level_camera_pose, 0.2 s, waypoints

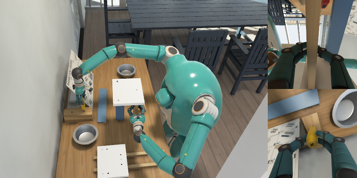R -305 1110 1058, 0 100 0, -14 0 -99, 21, tips 0 -20 145, 12 17 147, -12 19 146. L 50 1051 969, -8 2 100, -100 -3 -8, 11, tips 0 14 145, 12 -14 146, -12 -14 146. Base. Camera 1283, 2 68 73, 100 -4 0
R424777515500600500486500401021t500500500i500500500m500500500 L513763492492502600400497492011t500500500i500500500m500500500 B500500500

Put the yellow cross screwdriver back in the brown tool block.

R424777515500600500486500401006t500511496i500491496m500493498 L513763492492502600400496492000t500464476i500530484m500528486
